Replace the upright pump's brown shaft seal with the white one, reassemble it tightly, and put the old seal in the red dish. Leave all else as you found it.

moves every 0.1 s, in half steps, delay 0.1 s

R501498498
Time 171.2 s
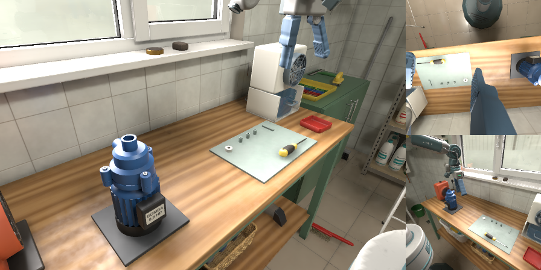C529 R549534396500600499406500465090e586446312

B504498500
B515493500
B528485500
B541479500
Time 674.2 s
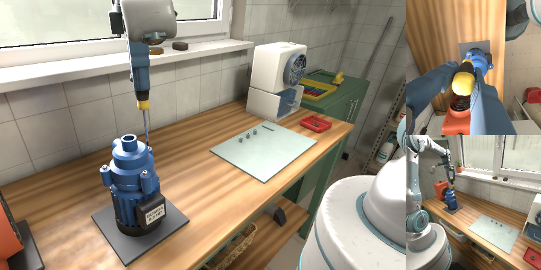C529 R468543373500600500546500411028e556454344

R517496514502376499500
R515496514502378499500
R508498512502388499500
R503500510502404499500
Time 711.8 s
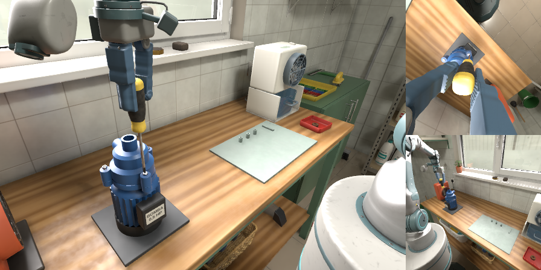C529 R469543347499600500476499403028e560451335

R523498500501376498500
R522498504502378499500
R519496509502378499500
R518496511502376499500
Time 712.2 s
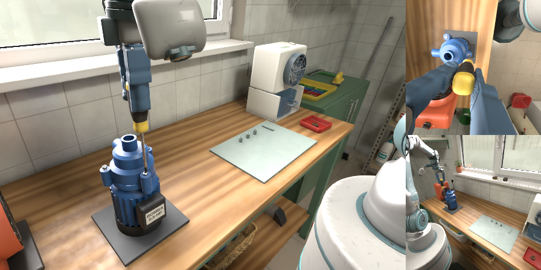C529 R473543348499600500560500420028e563450335

R515498514501376498500
R511498516502378499500
R505498515502388499500
R501498510502404499500
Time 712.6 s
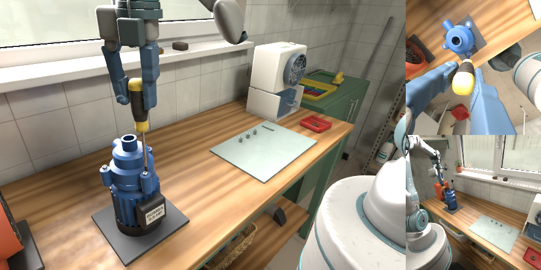C529 R475543351500600499600500497028e565450336

R499498504502442499500
R502498499502478501500
hold
hold
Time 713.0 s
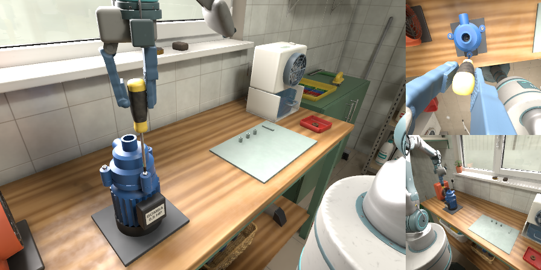C529 R474543352500600500595500532028e564450336

R504502499
R501508498500502500500
R503506495500516500500
R504502493500536500500
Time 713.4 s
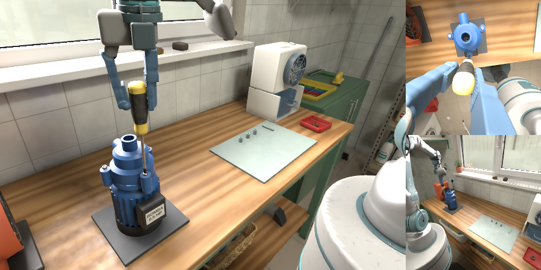C529 R474544352500600500596500528028e564450336

R502500487500570500500
R501500481498600501500
R494500481498616501500
R491500482496620501500
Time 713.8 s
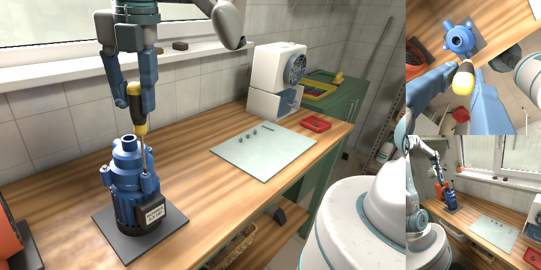C529 R474544350500600501597501475028e564450335

R488500487496620501500
R486500489497620503500
R486500494497618503500
R483500499497618503500
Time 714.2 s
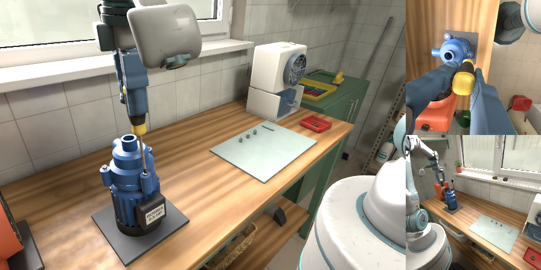C529 R470544347501600502533501406028e560451335

R485500505497620505500
R486500508497620505500
R489500512497618505500
R489500514499618504500
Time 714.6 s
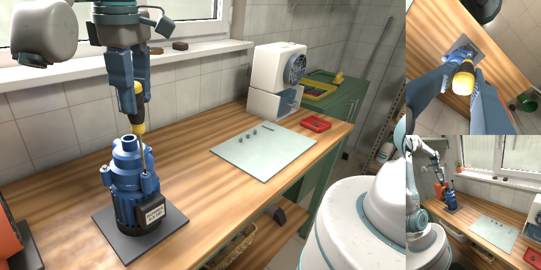C529 R467544349501600500450501414028e557453336

R494500514501620504500
R499500517501620504500
R503500518501620504500
R506500519501620504500
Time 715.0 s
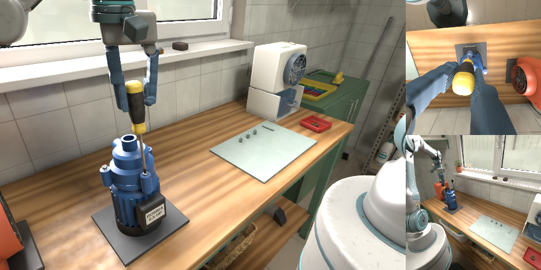C529 R466544352501600499404501472028e556453337

R509500516501618504500
R513500515502618501500
R518500511502620501500
R519500509502620501500
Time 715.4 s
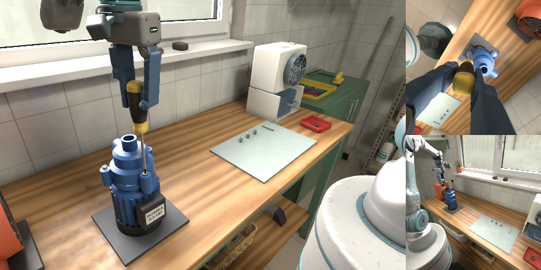C529 R467544355500600499416501555028e557453338

R520500505502620501500
R516500499502612499500
R510500497502570499500
R506500498500526500500
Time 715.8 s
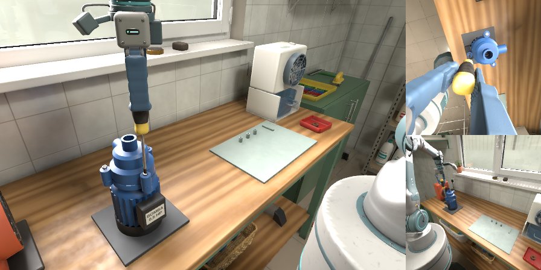C529 R471544356500600500483500599028e560452338

R502500499500504500500
hold
hold
R502492499501490502500
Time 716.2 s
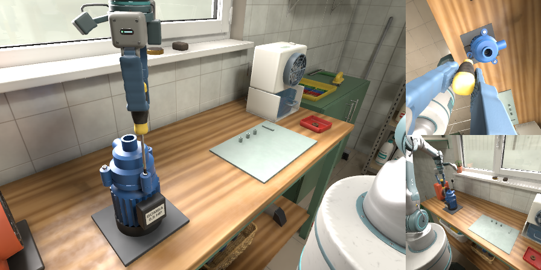C529 R471544356500600500488500599028e560452338

R499486498501474502500
R491486498501436502500
R484492496500400500500
R483496492502380499500
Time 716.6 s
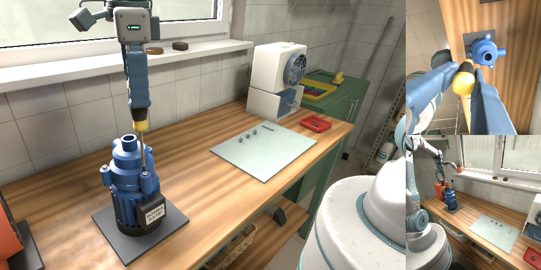C529 R468543356500600500447500585028e559452338

R486496487500378500500
R494496481500378500500
R498496480500378500500
R500496479501378502500
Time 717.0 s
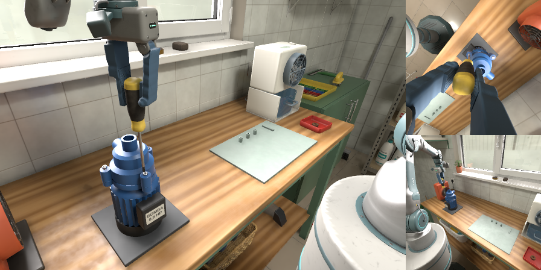C529 R466543353500600500403500523028e557453338

R503496480498378501500
R509498481499378498500
R513498481499376498500
R518498482499376498500
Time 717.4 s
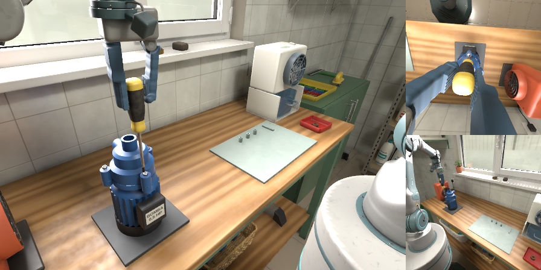C529 R466543350500600500421500439028e558452336

R519496486499378498500
R521496492500378500500
R522496496500376500500
R523498501501376498500
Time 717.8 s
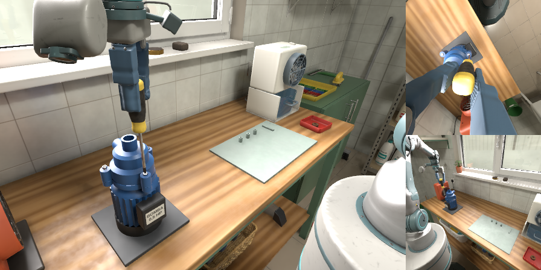C529 R470543347499600499509499400028e562451335

R523498506501378498500
R519496509502378499500
R518496511502376499500
R517498514502376499500
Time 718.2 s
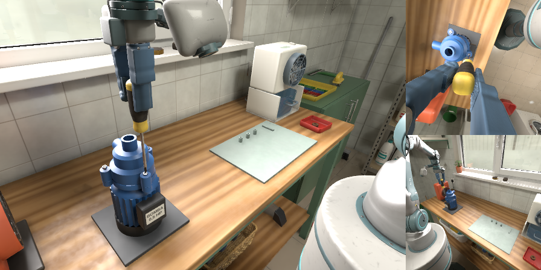C529 R473543349499600499577500436028e564450335

R511498516502378499500
R504498513502388499500
R501498510502404499500
R501498504502442499500
